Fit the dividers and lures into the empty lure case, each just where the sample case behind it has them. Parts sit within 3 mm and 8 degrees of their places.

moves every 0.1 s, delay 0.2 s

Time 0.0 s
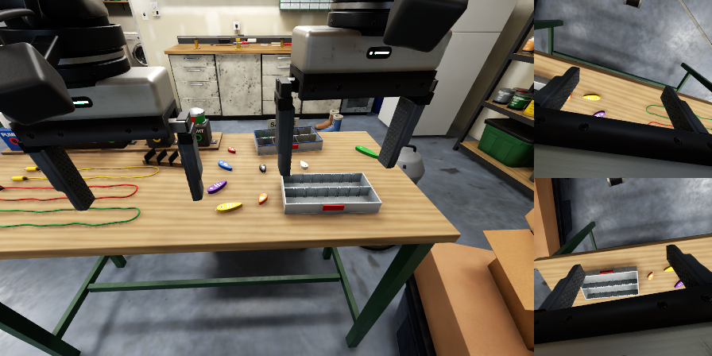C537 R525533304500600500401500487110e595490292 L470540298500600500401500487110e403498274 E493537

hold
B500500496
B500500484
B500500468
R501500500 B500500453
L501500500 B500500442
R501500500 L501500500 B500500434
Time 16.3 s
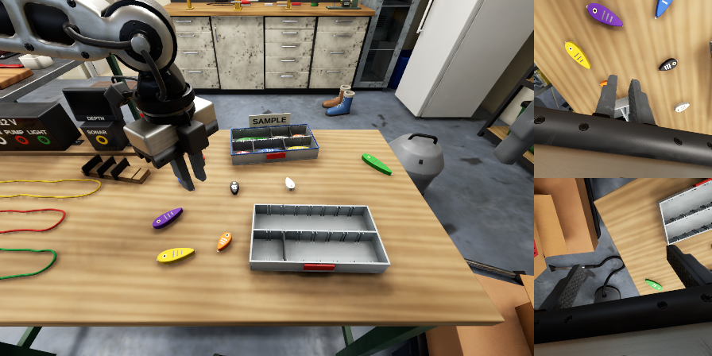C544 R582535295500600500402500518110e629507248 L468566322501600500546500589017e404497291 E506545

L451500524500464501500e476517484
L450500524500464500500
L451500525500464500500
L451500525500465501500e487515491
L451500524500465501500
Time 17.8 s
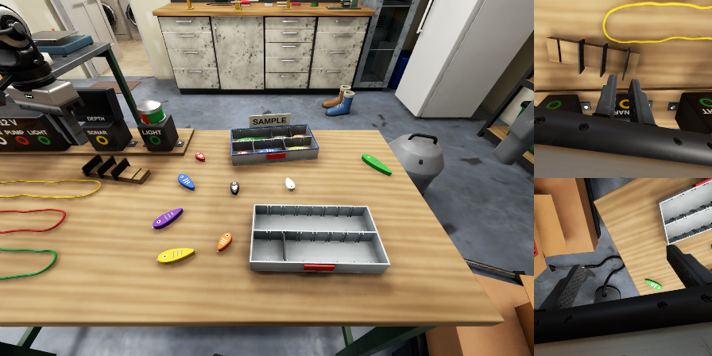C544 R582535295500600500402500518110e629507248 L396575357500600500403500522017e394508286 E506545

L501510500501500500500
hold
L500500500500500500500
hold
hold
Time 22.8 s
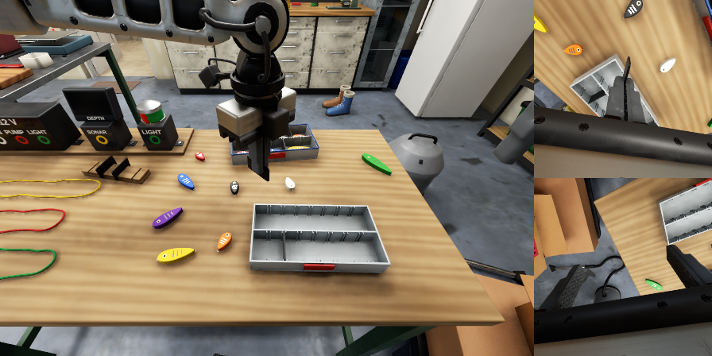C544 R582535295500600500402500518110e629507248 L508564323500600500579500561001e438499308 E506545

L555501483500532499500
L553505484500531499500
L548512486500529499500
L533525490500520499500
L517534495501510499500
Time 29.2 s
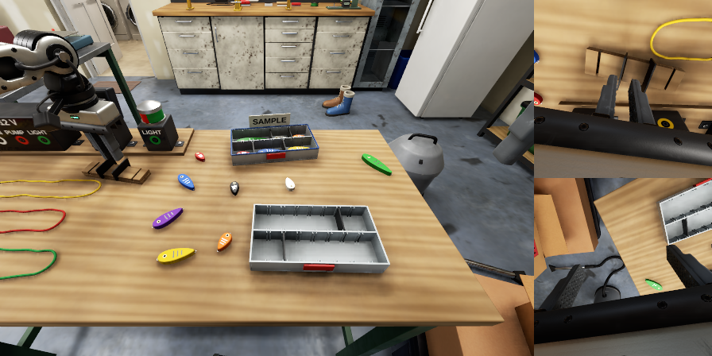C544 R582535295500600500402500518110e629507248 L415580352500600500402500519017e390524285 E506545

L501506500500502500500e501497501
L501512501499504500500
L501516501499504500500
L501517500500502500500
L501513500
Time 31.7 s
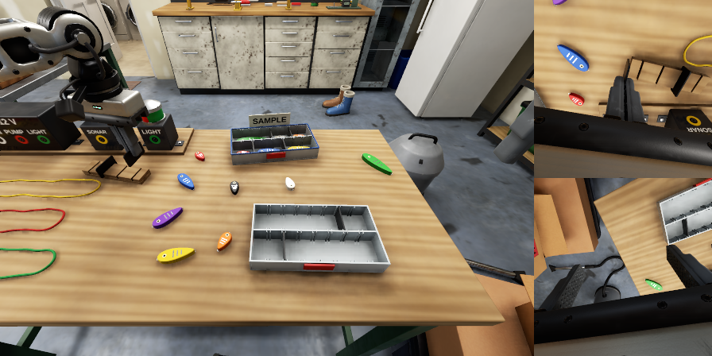C544 R582535295500600500402500518110e629507248 L439572345500600500402500519001e393520289 E506545

L556500481499496499500
L556499481500496499500
L555500481500497500500
L555500481500497500500e532492522
L556500481500497499500e535492521
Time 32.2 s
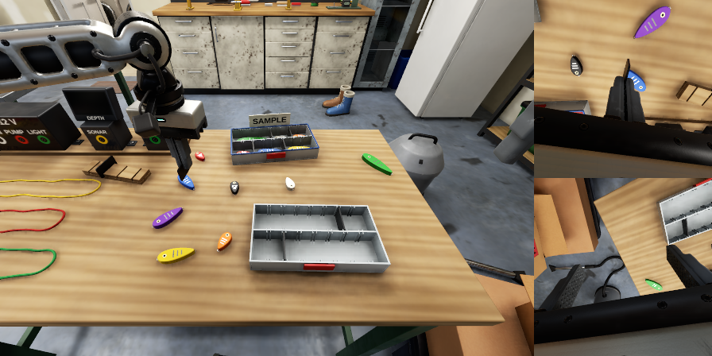C544 R582535295500600500402500518110e629507248 L469572334499600500401499513001e406517300 E506545

L556500481500497499500e541494521
L555500481500497500500e543496519
L555500481500497500500e546494516
L555500481500497499500
L556500481500497499500
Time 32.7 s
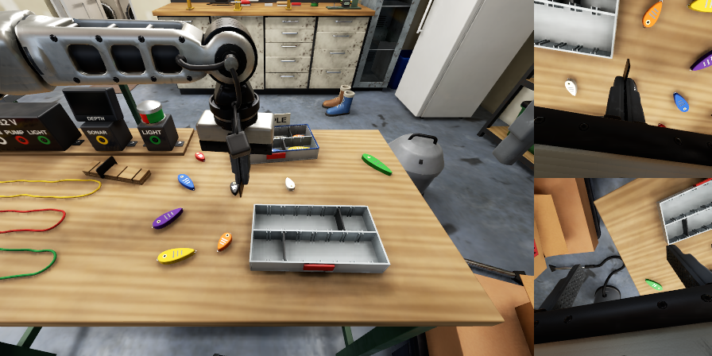C544 R582535295500600500402500518110e629507248 L499572324499600500400499507001e429514311 E506545

L554501481500497499500
L546507484500497500500
L535513488
L520516493500499499500
L508515498
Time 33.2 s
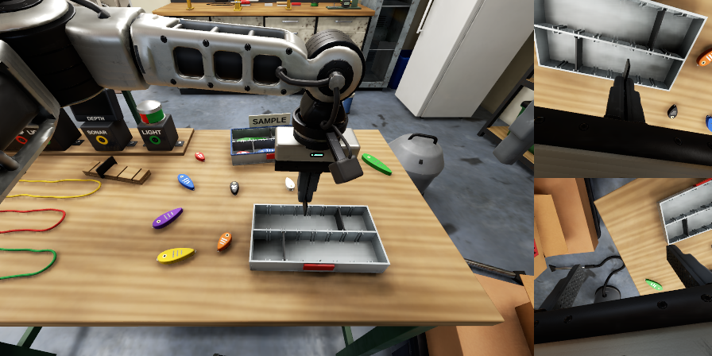C544 R582535295500600500402500518110e629507248 L525575315499600500400499502001e453514314 E506545

L501509500
L500503500
hold
hold
L500503501
L499506502
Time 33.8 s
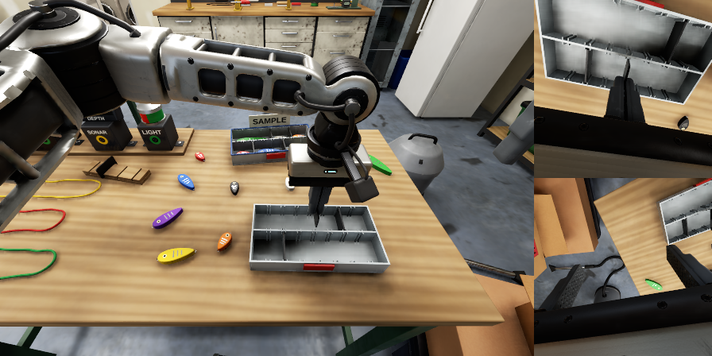C544 R582535295500600500402500518110e629507248 L527579315500600500400500502001e455517314 E506545

L499511502
L500515501
L500517500
L500516500
L500512500
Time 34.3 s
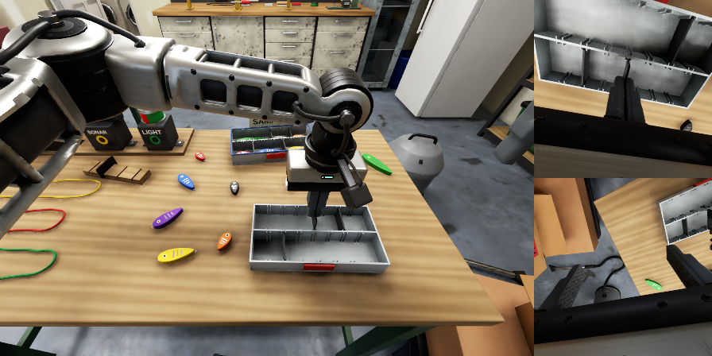C544 R582535295500600500402500518110e629507248 L527584315500600500400500502001e455520315 E506545

L500508500
L500505499
hold
L500500500
hold
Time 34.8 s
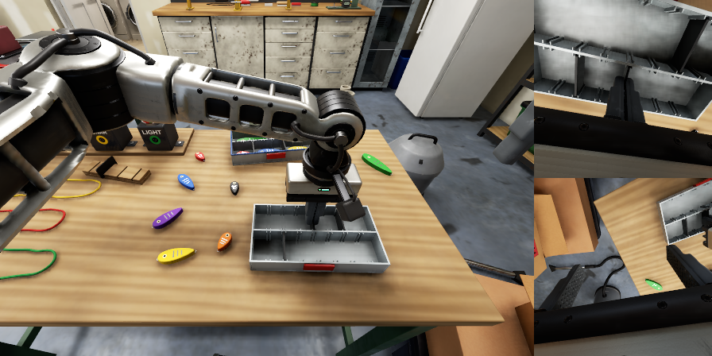C544 R582535295500600500402500518110e629507248 L527589315500600500400500502001e455522315 E506545

L500500500500500500513
hold
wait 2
L500499500
L500495500
L500489500
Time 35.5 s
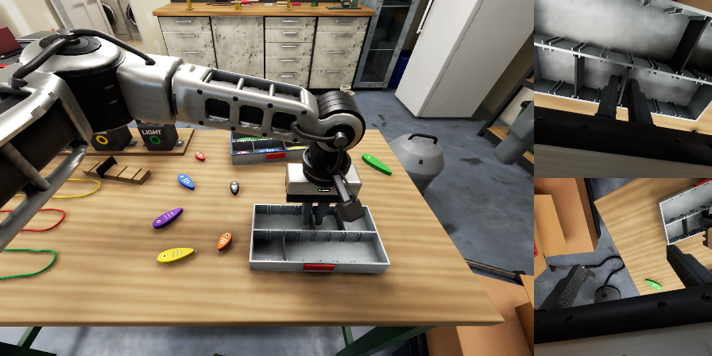C544 R582535295500600500402500518110e629507248 L527589315500600500400500502014e455522315 E506545

L500482500
L499477500
L493470502
L484468505
L469478510500501500500e470485497
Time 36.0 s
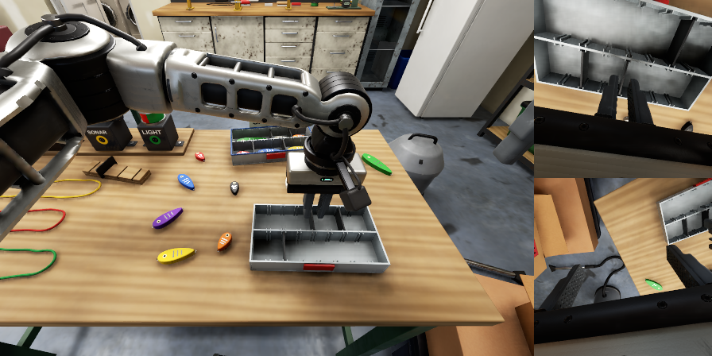C544 R582535295500600500402500518110e629507248 L526580315501600500400501502014e454517314 E506545

L455491514499502501503e457492496
L448498516499502501500e452501495
L448500516500502500500e451504492
L448501516500502500500e452504488
L448500516500502501500e455503485
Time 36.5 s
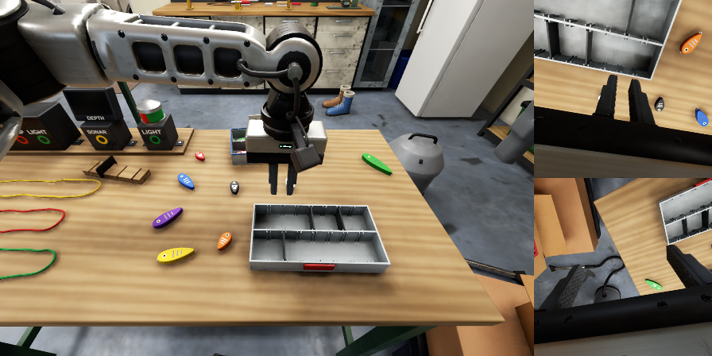C544 R582535295500600500402500518110e629507247 L506573322500600500400500505017e432514312 E506545

L448500516500502501500e458504483
L448500516e461504481
L448500516500502500500
L448500516
L448500516500502501500
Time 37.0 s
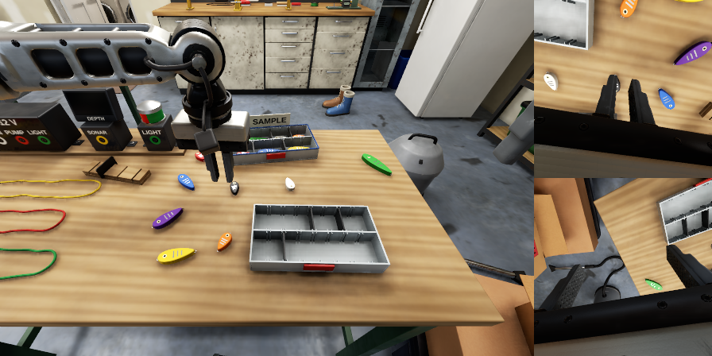C544 R582535295500600500402500518110e629507248 L478573330500600500400500508017e409516302 E506545

L448500516500502501500
L448500516500502500500
L448500516
L448500516500502500500e483501481
L448500516500502501500
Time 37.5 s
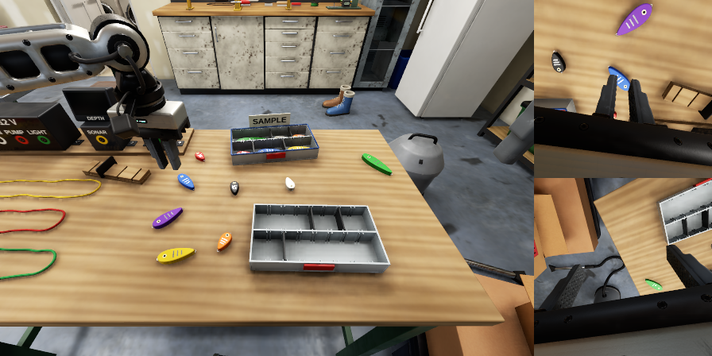C544 R582535295500600500402500518110e629507248 L450573339501600500401501512017e394520290 E506545

L448500516500502501500
L448500515500502501500
L449500516
L451501515501502500500
L460508513
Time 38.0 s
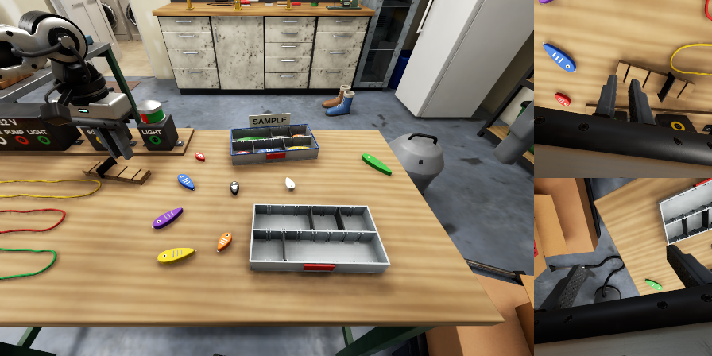C544 R582535295500600500402500518110e629507247 L422573347500600499401500515017e389522283 E506545

L470515509
L483517505500501501500
L493514502
L499508501
hold
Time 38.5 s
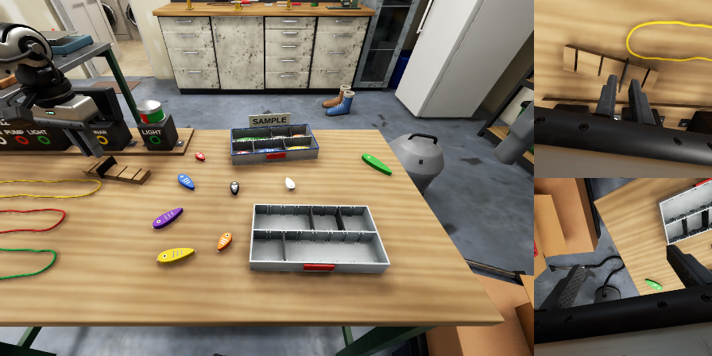C544 R582535295500600500402500518110e629507247 L405578352500600500401500517017e388524282 E506545

L501500500
hold
hold
hold
L500506500
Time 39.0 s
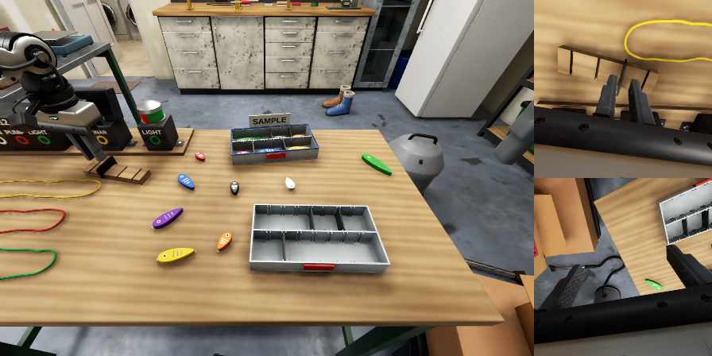C544 R582535295500600500402500518110e629507248 L405580352500600500402500517017e388524282 E506545

L500512499
L500516499
L499516500
L500513500
L500509500
L500504500
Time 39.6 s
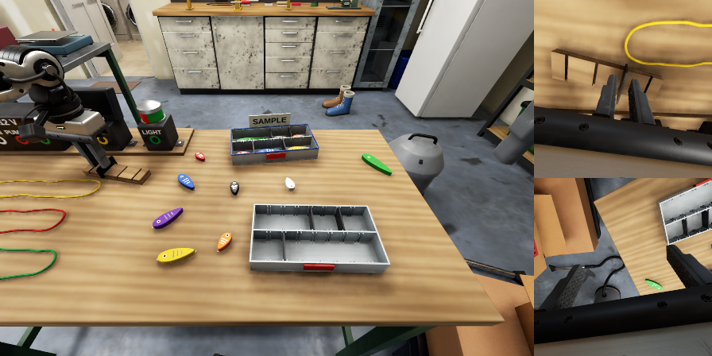C544 R582535295500600500402500518110e629507248 L405586352500600500401500517017e388526282 E506545

hold
hold
L500500500500500500483
hold
hold
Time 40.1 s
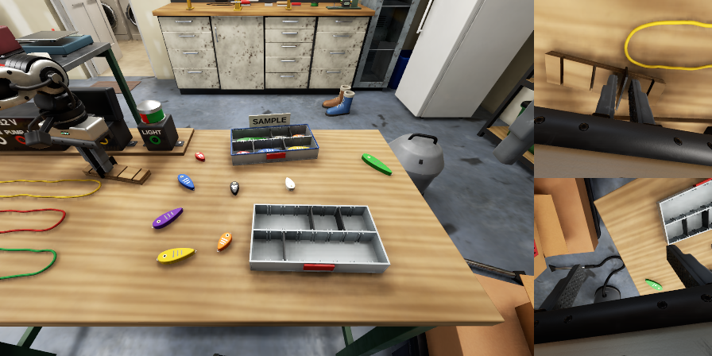C544 R582535295500600500402500518110e629507248 L405588352500600500402500517014e388527282 E506545

hold
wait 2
L500495500
L500489500
L500479500e500491499
L502471499e500489499
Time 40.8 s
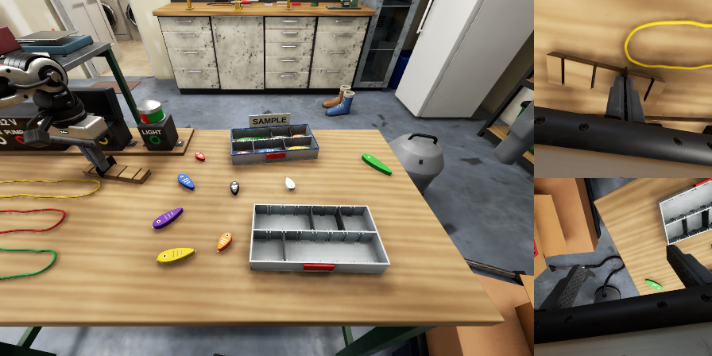C544 R582535295500600500402500518110e629507248 L405586352500600500402500517001e388526282 E506545

L514468494e500488499
L528472488500499500500e499491497
L541483483500498500500
L549494479499498500500
L553500478499498499500
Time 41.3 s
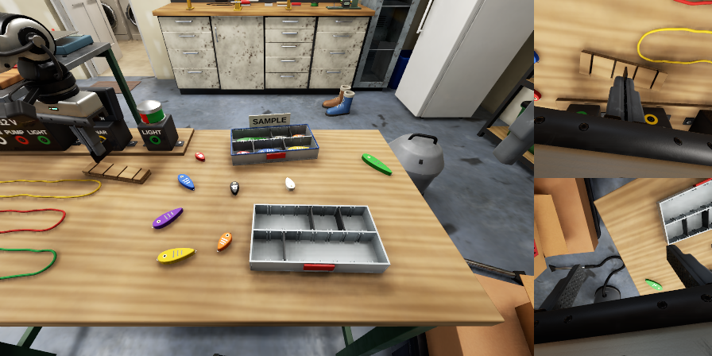C544 R582535295500600500402500518110e629507248 L416572347500600500401500516001e387521281 E506545

L554501477
L553500477500498500500
L553500478500498500500e512493515
L553500478500498499500
L553500477499498499500
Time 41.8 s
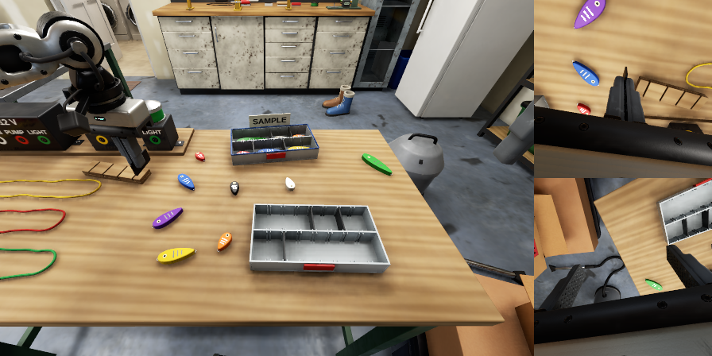C544 R582535295500600500402500518110e629507248 L444572335500600500401499512001e392520287 E506545

L554500477
L553500478500498500500
L553500478500498500500e531491525
L553500478500498499500e537491525
L553500477500498499500e540493524
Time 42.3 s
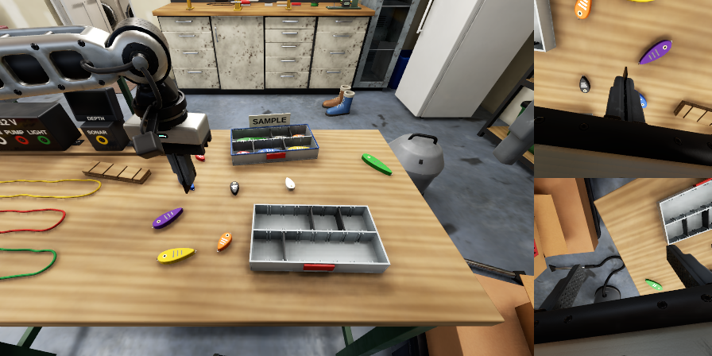C544 R582535295500600500402500518110e629507248 L473572323500600500400500509001e405516299 E506545

L553500477500498500500e544494523
L553500478500498500500e547492520
L553500478500498499500
L553500478500498499500
L553499478
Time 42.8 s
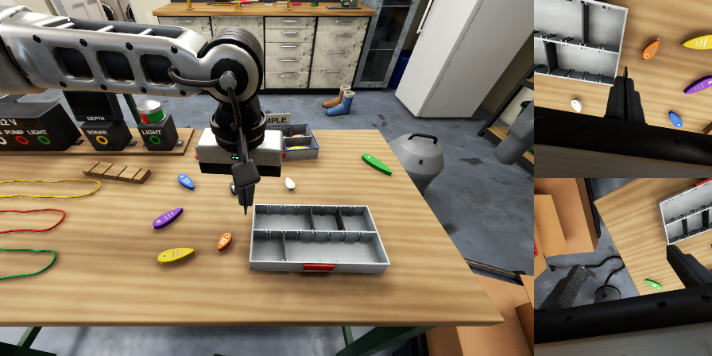C544 R582535295500600500402500518110e629507248 L501572311500600500400500506001e430512311 E506545

L553499478500498500500
L551501478
L543508481500498499500
L533514486
L518516493
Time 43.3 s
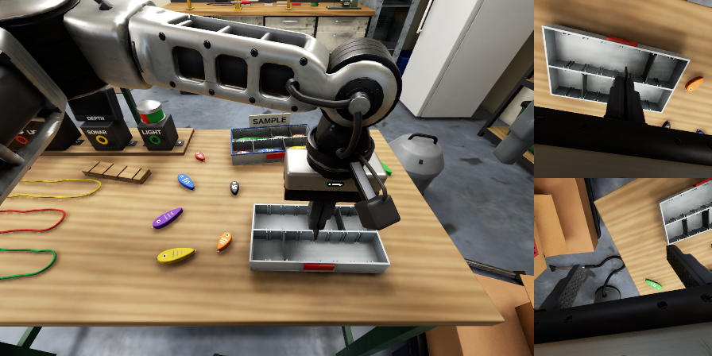C544 R582535295500600500402500518110e629507248 L528573300500600500400500502001e458512313 E506545

L508514497
L502509499
hold
hold
hold
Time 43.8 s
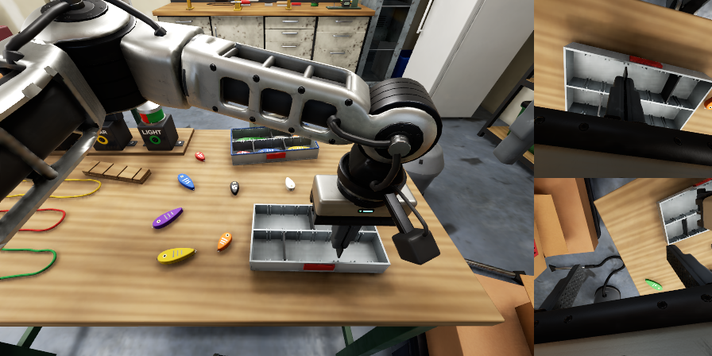C544 R582535295500600500402500518110e629507248 L534579297500600500400500502001e464515313 E506545

L499502500
L499506500
L499511500e501501500
L500515500
L500516500
L500516500
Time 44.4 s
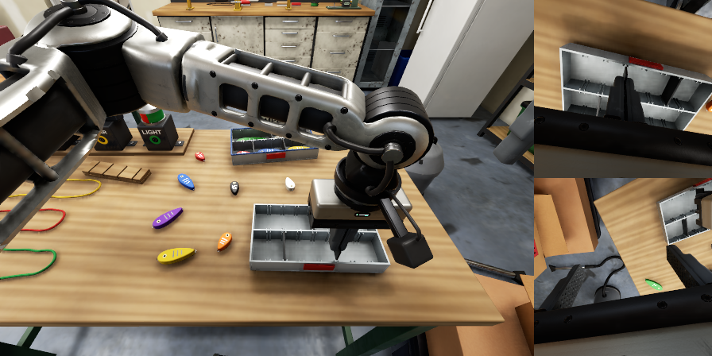C544 R582535295500600500402500518110e629507248 L533582298500600500400500502001e464516313 E506545

L500513500
L500509500
hold
hold
hold
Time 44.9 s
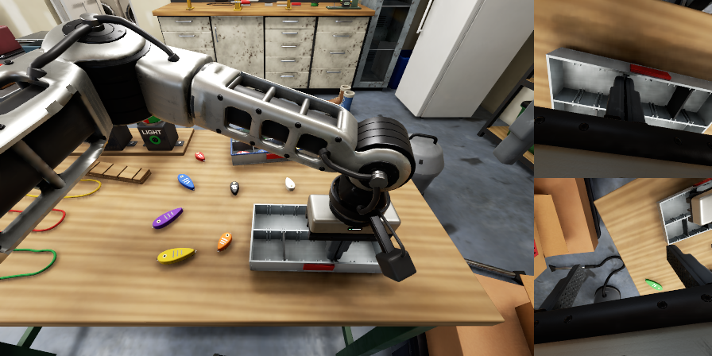C544 R582535295500600500402500518110e629507248 L533589298500600500400500502001e464519313 E506545

L500500500500500500513
hold
hold
hold
L500497500
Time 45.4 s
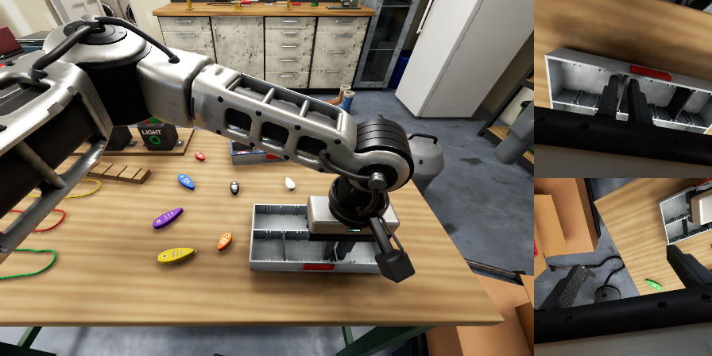C544 R582535295500600500402500518110e629507248 L533589298500600500400500502014e464519313 E506545

L500493500
L500486500
L500480500
L493476502500502500500
L482475504500504501500
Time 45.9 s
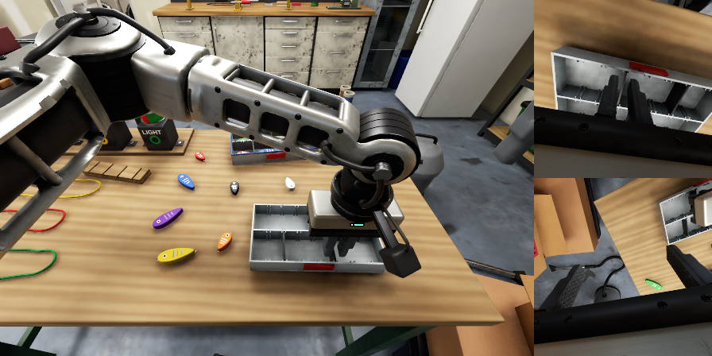C544 R582535295500600500402500518110e629507248 L533583298501600500400501502014e464516313 E506545

L468479506500508501500
L455488508499511500500
L448496510499513500520
L446500511500513500500
L446501511500514500500
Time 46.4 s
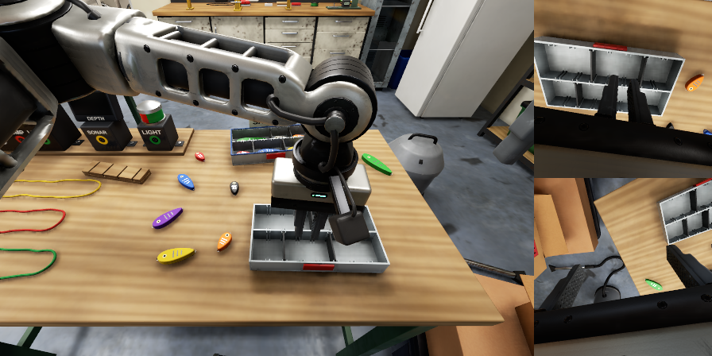C544 R582535295500600500402500518110e629507247 L515575301500600500402500517020e444513314 E506545

L447502510500514501500e445502486
L452506509500512501500
L461511507500509501500
L474515505500506501500
L487515503500504500500
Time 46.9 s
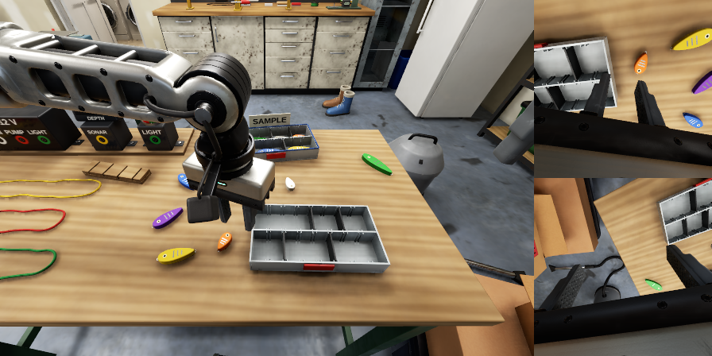C544 R582535295500600500402500518110e629507248 L489577306500600500408500539034e417516307 E506545

L495511501
L499505500
hold
hold
hold
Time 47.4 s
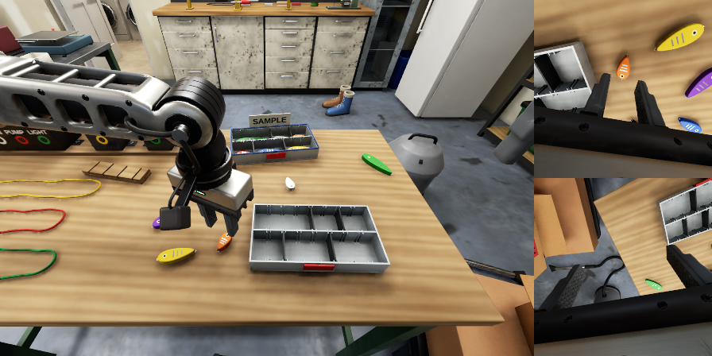C544 R582535295500600500402500518110e629507248 L485582307500600500409501542034e413519305 E506545

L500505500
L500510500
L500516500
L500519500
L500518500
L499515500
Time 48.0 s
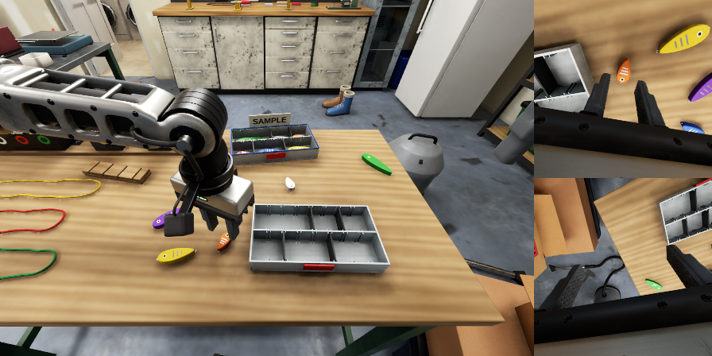C544 R582535295500600500402500518110e629507248 L485587307500600500409500542034e414522306 E506545

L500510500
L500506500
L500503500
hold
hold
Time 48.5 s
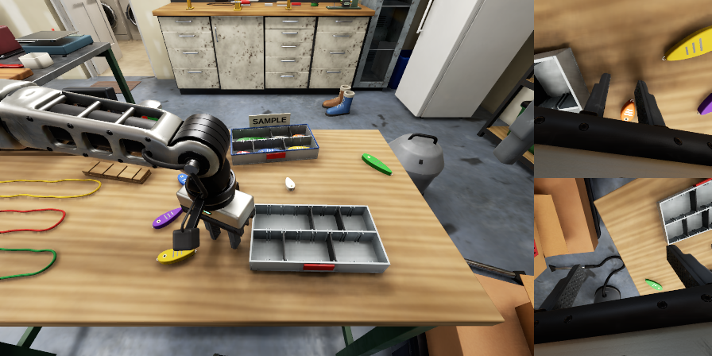C544 R582535295500600500402500518110e629507248 L485593307500600500409500542034e414525306 E506545

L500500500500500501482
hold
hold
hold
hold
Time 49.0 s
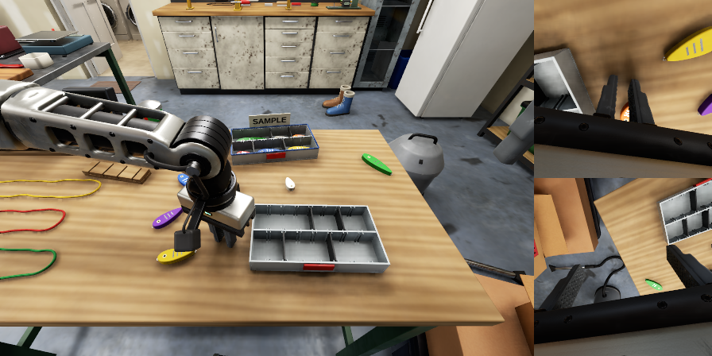C544 R582535295500600500402500518110e629507248 L485593307499600500409500542016e414525306 E506545

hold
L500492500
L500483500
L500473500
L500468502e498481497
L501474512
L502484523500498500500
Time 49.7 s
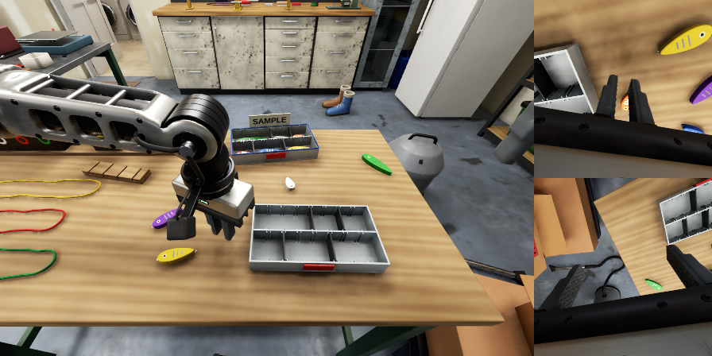C544 R582535295500600500402500518110e629507248 L485583307500600500409500542016e414520306 E506545

L502496528
L502503526500498500518
L502508518500498500500
L501509509
L500506502
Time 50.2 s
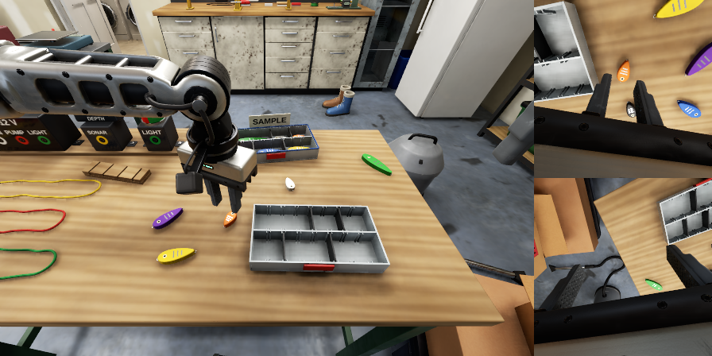C544 R582535295500600500402500518110e629507247 L486581319500600499408500539034e416519306 E506545

L500502500
hold
hold
L500505500500501500500
L500510500500503500500
L500516500500504500500
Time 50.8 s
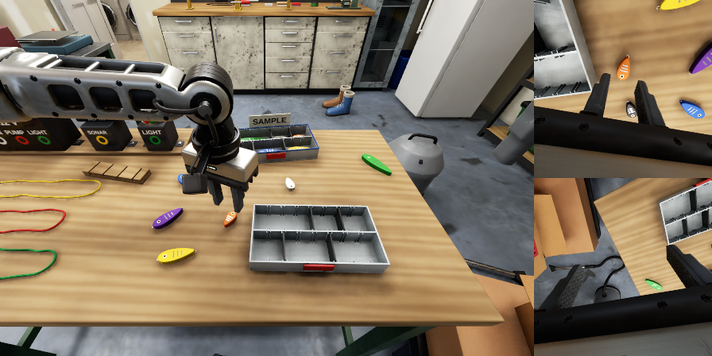C544 R582535295500600500402500518110e629507248 L486582320500600500408500539034e416520307 E506545

L500519500500504500500
L500518500
L500514500
L500510500
L500507500
